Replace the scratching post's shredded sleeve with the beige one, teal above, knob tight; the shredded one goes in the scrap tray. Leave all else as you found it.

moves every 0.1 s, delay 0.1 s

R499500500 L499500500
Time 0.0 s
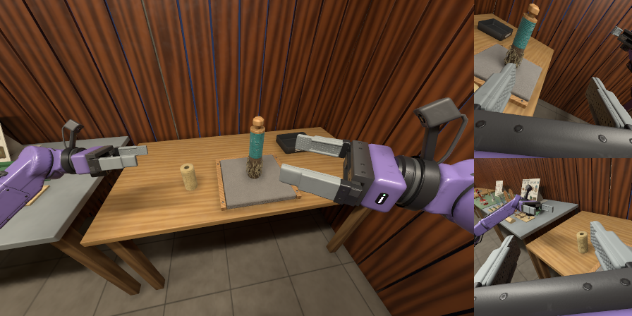C538 R523539306412507548548502588094e632559229 L433564340596507527528468409094e368585245

R499497500 L499498500
R499490500e501493499 L499491500e500491500
R499481500e501483499 L499481500e500481500
R498472500e501474499 L499472500e500472500
R498468499e500471499 L499468499e500468501
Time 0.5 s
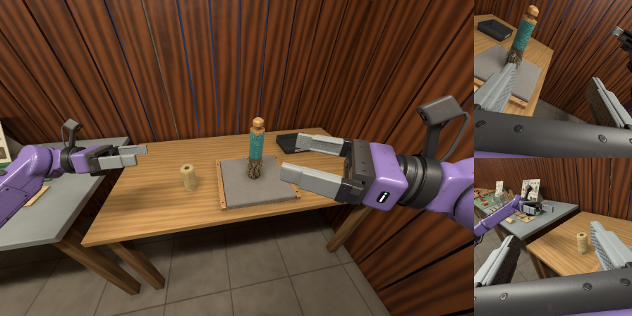C538 R523539306412507548548502588094e632559229 L434564340596507527528468409094e368585245

R499467500e500472499 L499468500e500469501
R499472500e501475499 L498472500e500472500
R499481500e502482499 L498481500e500477499
hold
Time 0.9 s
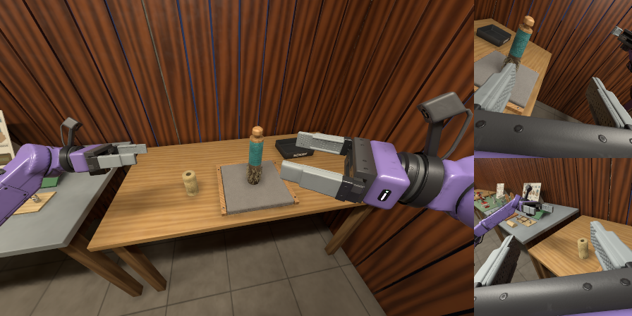C538 R523538306412507548548502588094e632558229 L433563340596507527528468409094e368584246

hold
L499500500
hold
hold
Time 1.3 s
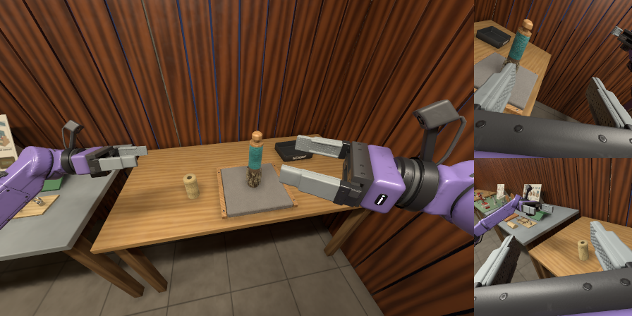C538 R523539306412507548548502588094e633559229 L433564340596507527528468409094e368585245

hold
B503500505
B510500517
B520501534
R497501504 L497502503 B530501550
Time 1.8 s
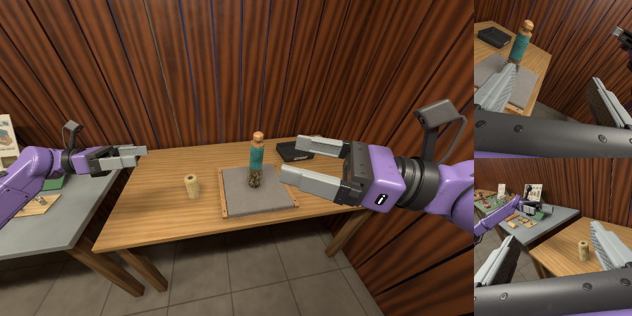C537 R523539306412507548548502588094e632559230 L433564340596507527528469409094e367585246

B537502562
L497502502 B541503569
L497501500 B543503573
R497499499 B542503569
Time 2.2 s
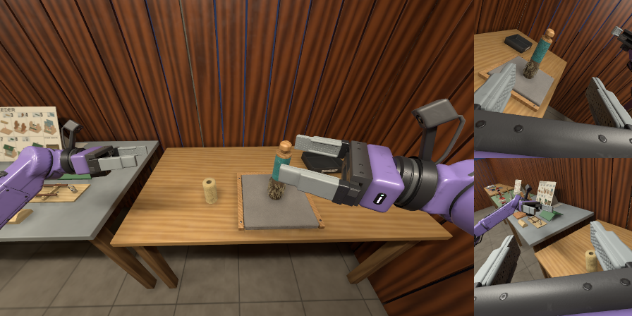C538 R522539306412507548548502588094e632559229 L433564340596507527528468409094e367585245

B538502562
B531502552
B523501538
R499499497 L500499498 B513501522
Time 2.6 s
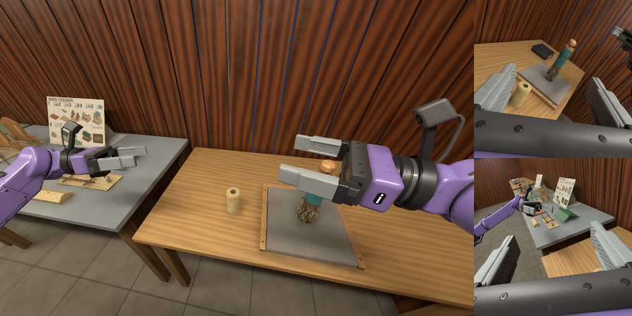C538 R522539306412507548548502588094e632558228 L433565339596507527528468409094e367585244

hold
R501500497 L502499498
hold
hold
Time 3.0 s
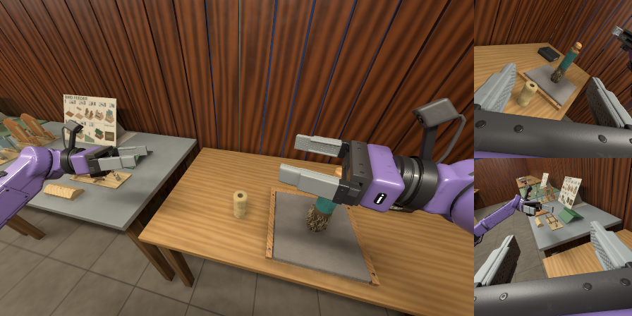C538 R522539306412507548548502588094e632559229 L433564340596507527528468409094e367585245

hold
L498501501
hold
hold
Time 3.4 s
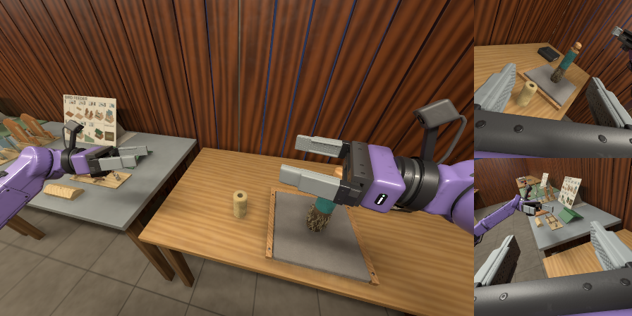C538 R523539306412507548548502588094e632559229 L433564339596507527528468409094e368585245

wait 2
B500500500
R499496502501500501500
R499491505502501503500
R500482510504502506500
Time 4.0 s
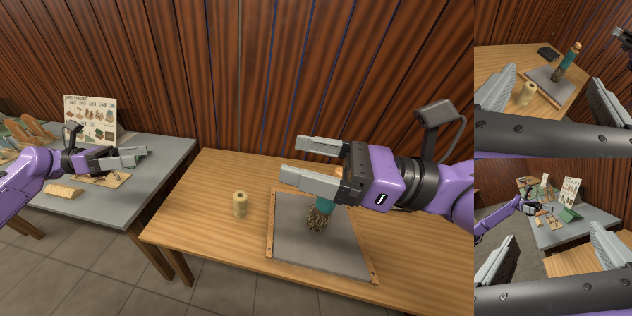C538 R523539306412507548548502588094e632559229 L433564340596507527528468409094e367585245

R501474516507504508500
R504466522509506511500e496488504
R508459529511510512500
R514452537512514514500
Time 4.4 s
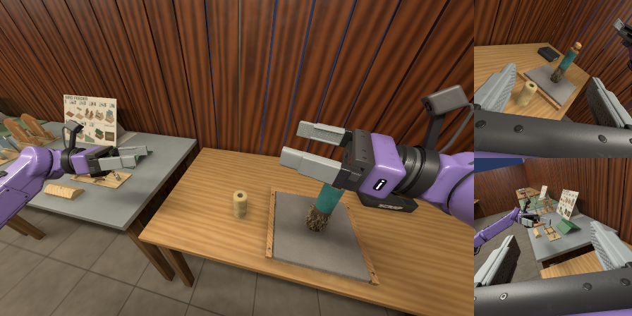C538 R523532310414497551551501586094e632556231 L433564340596507527528468409094e367585245

R521449545513519515500
R529449553512525515500e490478513
R538452560511531514500e488476514
R548459565508538511500e486475516
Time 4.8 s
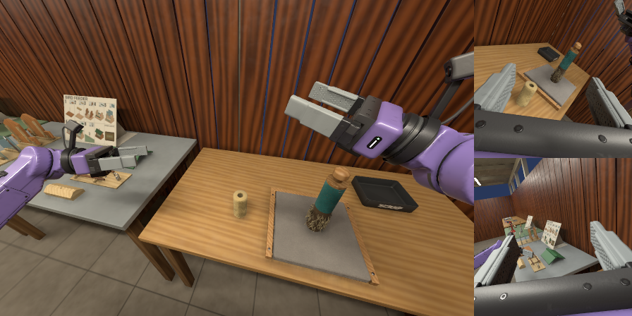C538 R529517323426477563565499576094e629549234 L433564340596507527528468409094e367585245

R556469568504543508500e484474517
R563482567498547504500e481473519
R568497564491550500500e479472520
R569513556483552497500e477473521
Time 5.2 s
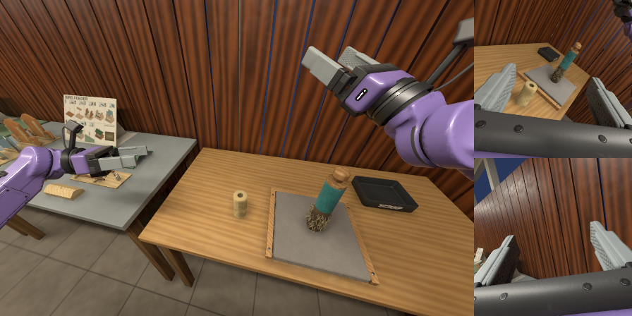C538 R545505344461466585590503543094e624541239 L433564340596507527528468409094e367585245

R565523542475550494500e475474521
R556525522470546494500e475477519
R543523502466539495500e477480515
R532527487461531497500e480483513
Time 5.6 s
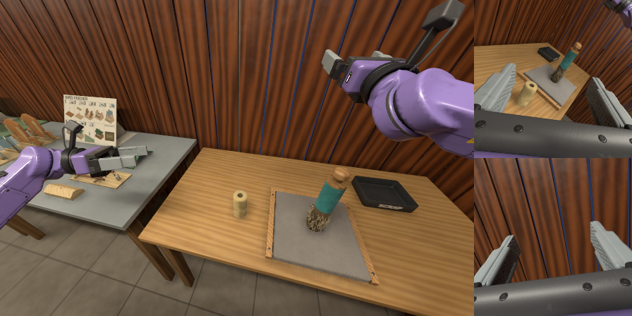C538 R566509360510486598599501490094e616532246 L433564340596507527528468409094e367585245

R528545481452524501500e484489514
R529572481443518505500e490497517
R529593480436511510500e495505520
R523601477435504514500e499510521
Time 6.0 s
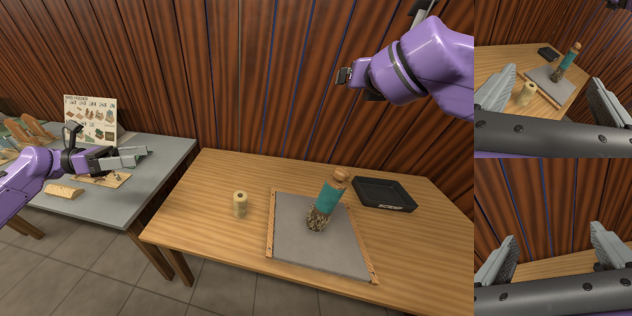C537 R577521356540530587592487463094e610528250 L433564340596507527528468409094e368585246

R511594470438498518500e501513521
R499578465444493520500e502513519
R490561464451491522500e501512517
R486545466459490522500e501511514
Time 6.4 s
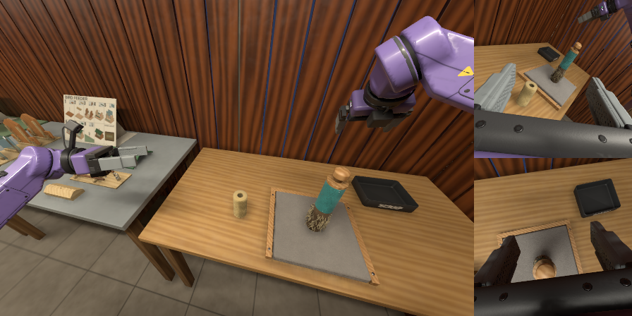C538 R583551348532583546594479473094e610531257 L433564340596507527528468409094e367585245

R484532471467490520500e501510512
R485521477474491518500
R488513483482493514500
R491507489488496509500
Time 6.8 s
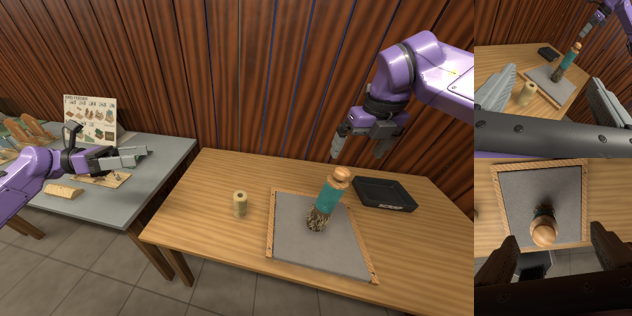C538 R579564338508599510599492490094e610534261 L433564340596507527528468409094e367585245

R495504494494498505500
hold
R498500499
hold
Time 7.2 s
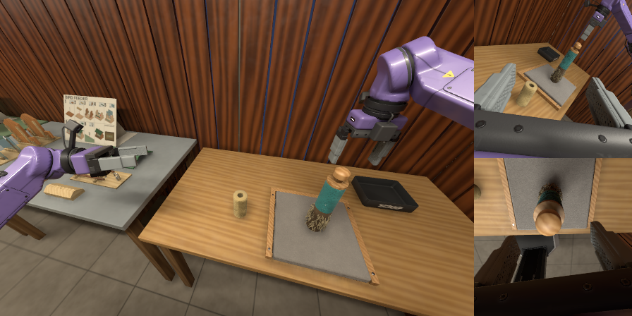C538 R577566335500600500600500494094e610535262 L433564340596507527528468409094e367585245

hold
hold
hold
R498500500
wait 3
R499500500500522500479 L511502499501501501500
R499500500500545500500 L525505499502502503500
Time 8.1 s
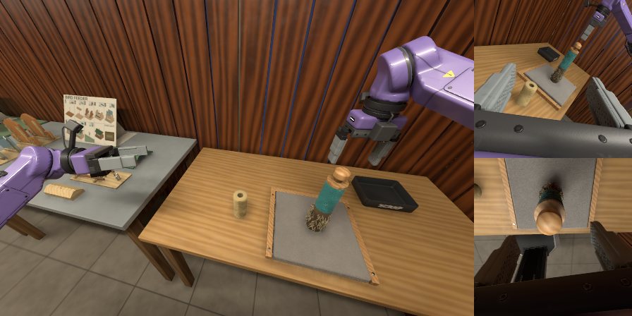C538 R577566335500600500600500494094e610535262 L433564340596507527528468409094e367585245

R499500501500563500500 L544508498503504506500
R499500501500571500500 L558510497503506508500
R499500501500573500500 L567511496504507509500
R499500500500574500500 L571511496504507509500
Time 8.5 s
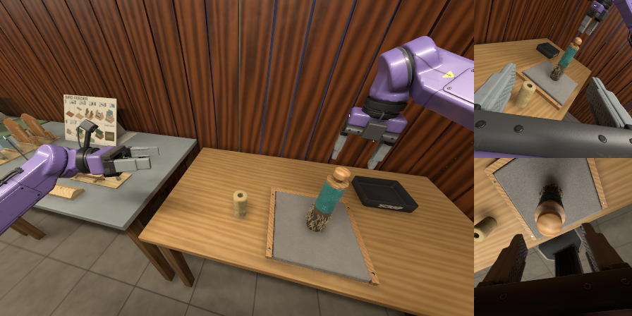C538 R577565335500600500582500443073e610536263 L444566339596511524526472408094e368583249

R499500500500574500500 L573511496505507509500
R499500500500574500500 L573512496505507510500
R499501500500574500500 L574512496505507510500
R499501500500574500500 L574512496505507510500
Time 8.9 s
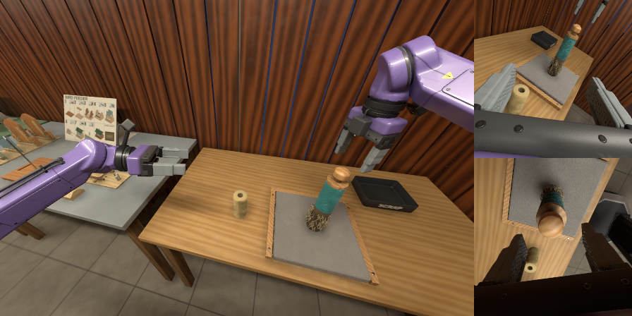C538 R576565335500600500516500401073e611537264 L467569339596521517521479405094e369574260

R499500500500574500500 L573512496505507510500
R499500500500574500500 L573512496505507510500
R499500500500574501500 L573512496505507509500e540464550
R499500500500574501500e505511505 L573512496505506509500e547465549
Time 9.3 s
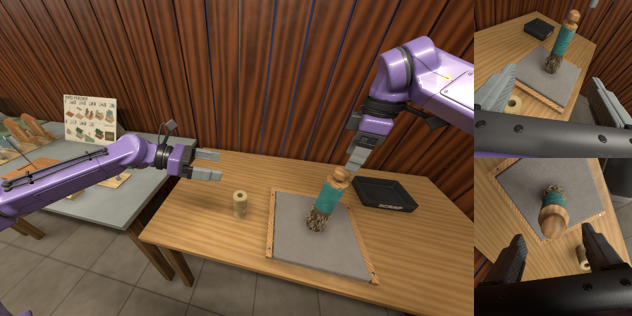C538 R576566335500600500440500420073e611539265 L491573337595531510515486402094e377562275

R499500500500574501500 L573512496505506509500e554466547
R499500500500571500500 L574512497505507509500e560466544
R499500500500552500500 L574512497505507510500e566468540
R499500500499530500500 L573511497505507510500
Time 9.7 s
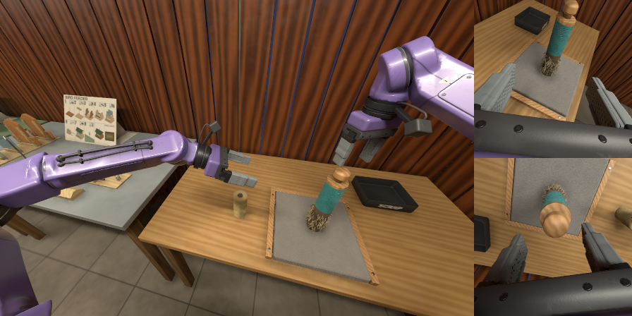C538 R576566335500600500401500488073e612542266 L514577337591540505509492401094e392551289

L572511496504506509500
L568510496504506509500
L558508497504505507500
L545506498503504505500
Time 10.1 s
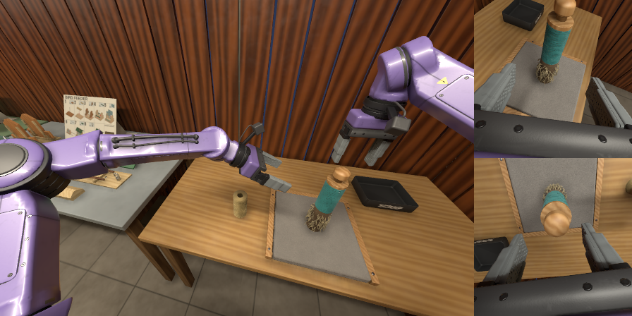C538 R576566335500600500401500514073e612543267 L537580336587550500502497400094e413543300

L528503499502502503500
hold
R498500500 L504500500
hold
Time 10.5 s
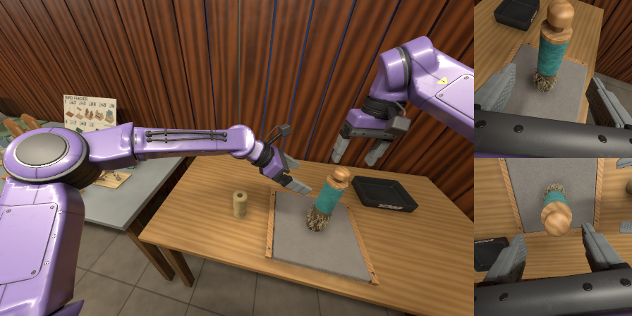C538 R576566335500600500401500514073e612543267 L549582335584554498498499400094e425540302

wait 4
L498500500
hold
hold
R497510501
R496521502
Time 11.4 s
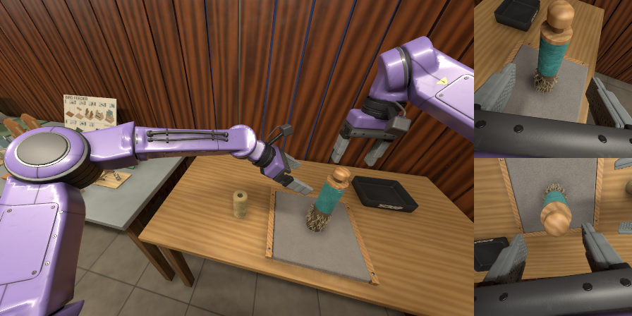C538 R576566335500600500401500514073e612543267 L549582335584554498498500400094e426540302

R495533503
R496539503
R496537502e512527503
R498530501e511528503
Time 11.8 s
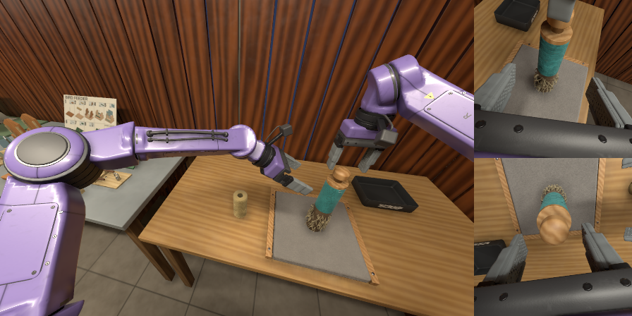C538 R575574336500600500401500514073e614548268 L549582335584554498498500400094e426540302

R498519500
R499510500
hold
R499501500501500500460 L498500500
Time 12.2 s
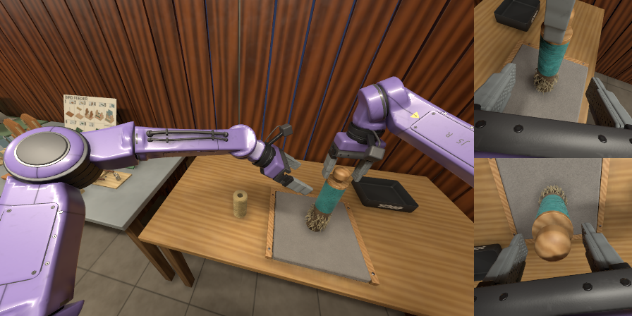C538 R575581336500600500401500514073e616554269 L549582335584554498498500400094e426540302

R499500500500500500460
R499500500500500500460
R498500500500500500490
R498500500500496500490
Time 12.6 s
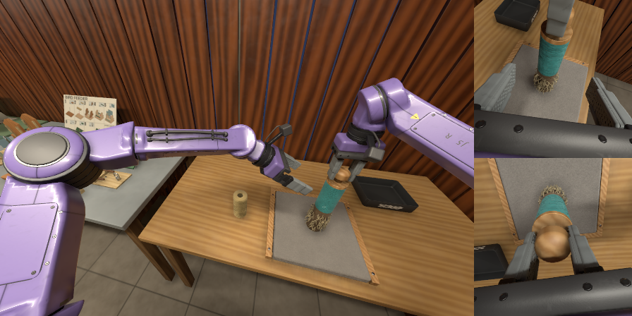C538 R575582336500600500401500514040e617555269 L549582336584554498498500400094e426540302

R498500500500477500490
R498500500500454500500
R498500500500436500500
R498500500500428500500
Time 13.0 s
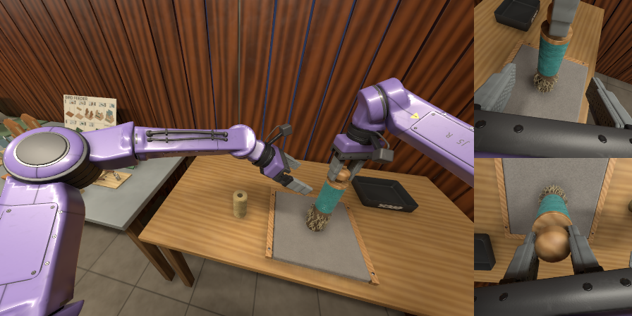C538 R575582336500600500401500486040e616554269 L549582336584554498498500400094e426540302

R499500500500425500500
R499500500500424500500
R499500500500423500500
R499500500500423500500
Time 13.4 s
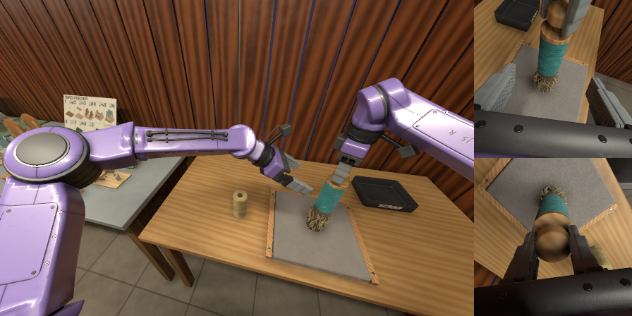C538 R575582336500600500442500419040e616551268 L549582336584554498498500400094e426540302

R499500500500423500500
R499500501500424500500
R499500501500424500500
R499500501501423500500
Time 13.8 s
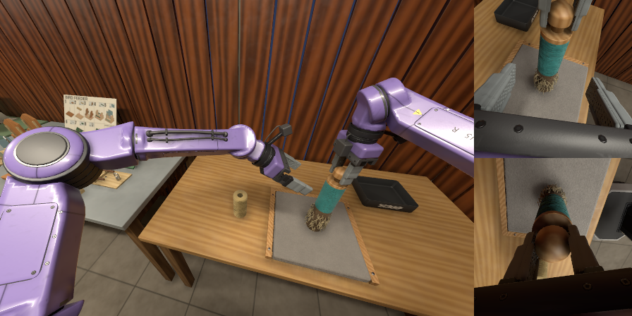C538 R575582336500600500521500402040e616548267 L549582336584554498498500400094e426540303

R499500501501423500500
R499500501501423500500
R499500501501423500500
R499500501501423500500e501498497
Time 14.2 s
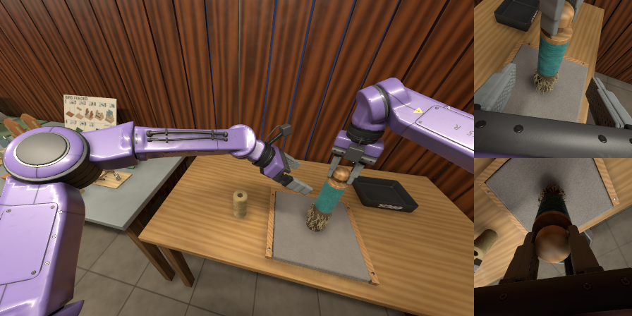C538 R575581336500600499586500450040e615546266 L549582336584554498498500400094e426540303

R499500501501423500500
R499500502500423500500
R498500502500424500500
R498500502500424500500
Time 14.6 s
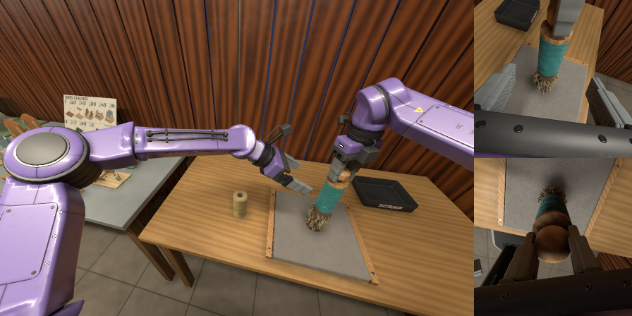C538 R575581336500600500595500531040e615544265 L549582336584554498498500400094e426540303

R498500501500423500500
R498500501500423500500
R498500501500423500500
R498500501500423500500
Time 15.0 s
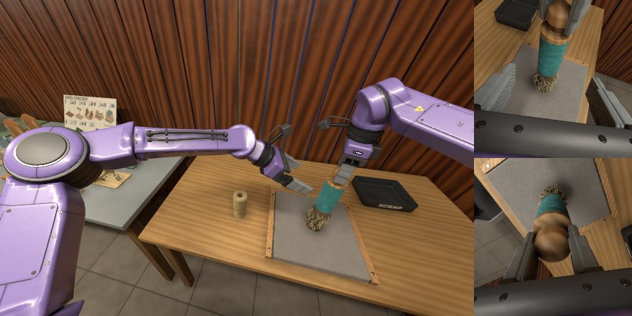C538 R575581336500600500542500591040e614542264 L549582336584554498498500400094e425540303

R498500501500423500500
R498500501500423500500
R498500501500423500500
R498500501500427500500
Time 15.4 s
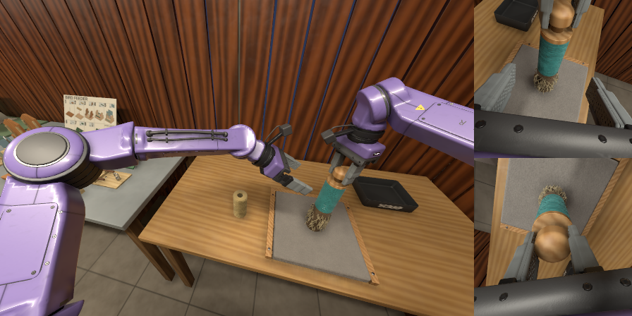C538 R575581336500600500460500592040e613541263 L549582336584554498498500400094e425540303

R498500500500447500500
R498500500500469500500
hold
hold
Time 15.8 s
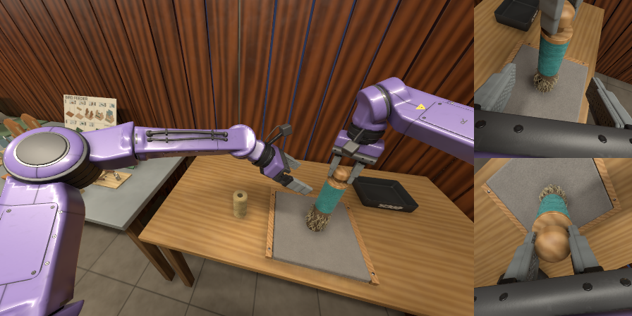C538 R575581336500600500418500557040e613540263 L549582336584554498498500400094e425540302

hold
hold
R498500500500500500516
hold
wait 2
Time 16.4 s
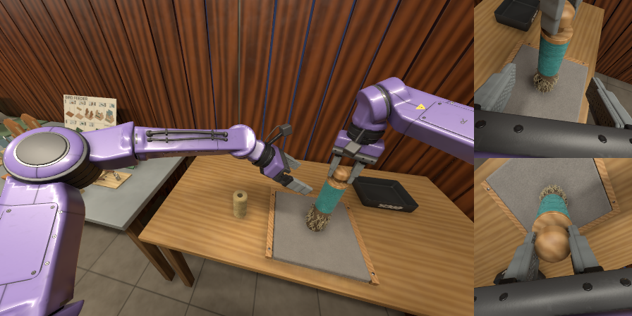C538 R575581336500600500417500555040e613539263 L549582336584554498498500400094e425540302

hold
hold
R499500500500512500500
R499500500500535500500e504506501
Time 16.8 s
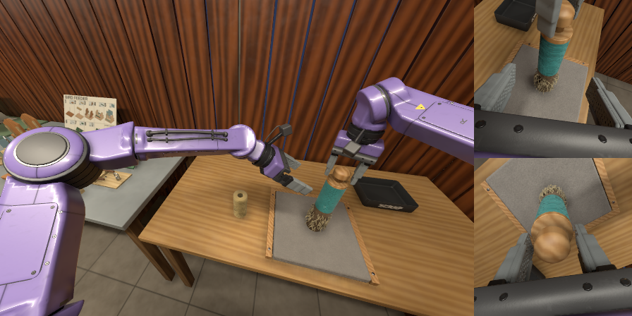C538 R575581336500600500417500555056e613539263 L549582336584554498498500400094e426540302

R499500500500556500500
R499500500500569500500
R499501500500574500500
R499500500500576500500
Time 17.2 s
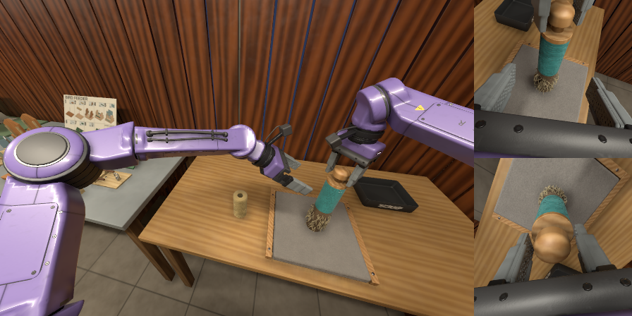C538 R575581336500600500460500592056e613541263 L549582336584554498498500400094e426540302

R499500500500577500500
R499500500500577500500
R499500500500577500500
R499500500500577500500
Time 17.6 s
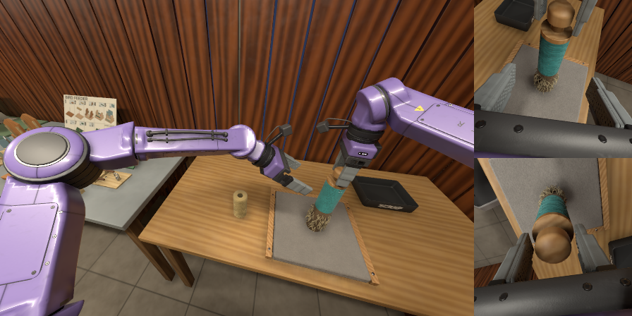C538 R575581336500600500541500591056e614542264 L549582336584554498498500400094e426540302

R499500500500576500500
R499500500500576500500
R499500500500576500500e504509502
R499500500500577500500
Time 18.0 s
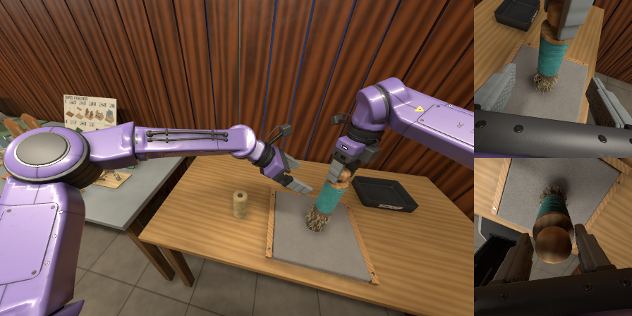C538 R575581336500600500595500532056e614543264 L549582336584554498498500400094e426540302

R499500500500577500500
R499500501500577500500
R499500500500577500500
R499500500500576500500
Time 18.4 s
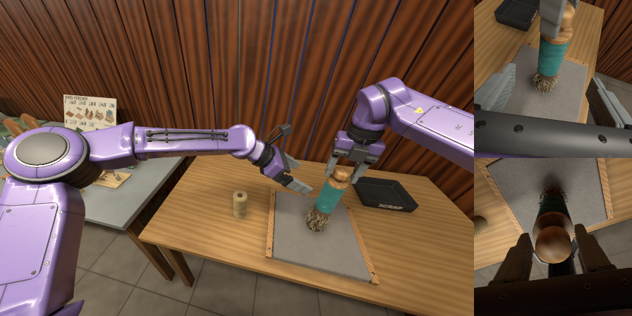C538 R575581336500600500587500451056e615545265 L549582336584554498498500400094e426540302

R499501500500576500500
R499500500500576500500
R499500500500577500500
R499500500499577500500
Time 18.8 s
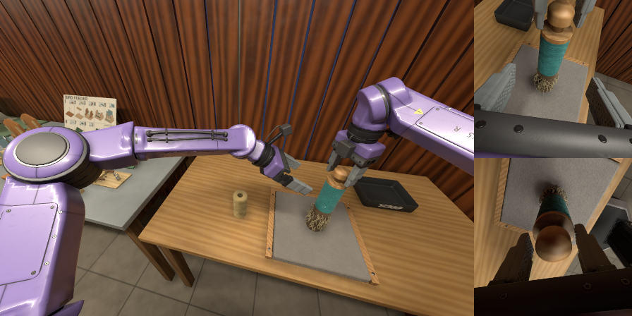C538 R575581336500600500522500403056e616547266 L549582336584554498498500400094e426540302

R499500500499577500500e503511504
R499500500500577500500
R499500500500577500500
R499500500500576500500
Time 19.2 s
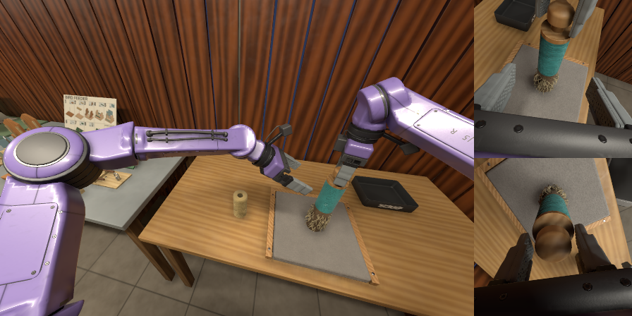C538 R575581336500600500442500418056e616550267 L549582336584554498498500400094e426540302

R499500500500576500500
R499500500500576500500
R499501500500564500500
R498501500500542500500
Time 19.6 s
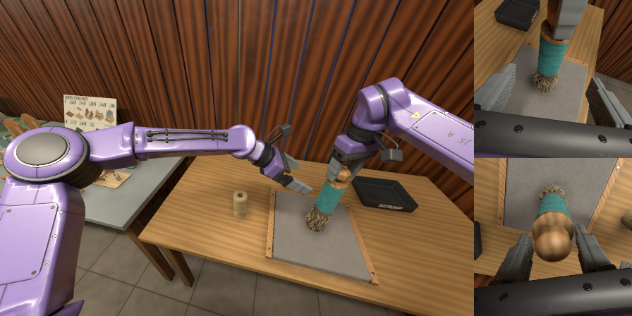C538 R575581336500600500401500487056e617553269 L549582336584554498498500400094e426540302

R498500500500521500500
hold
R499500500500502500460
R499500500500500500460
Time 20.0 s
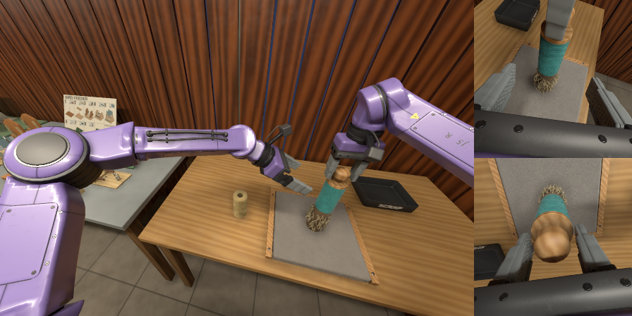C538 R575581336500600500401500514054e617554269 L549582336584554498498500400094e426540302

R499500500500499500460
hold
R498500500500487500500
R498500500500465500500
R498500500500444500500
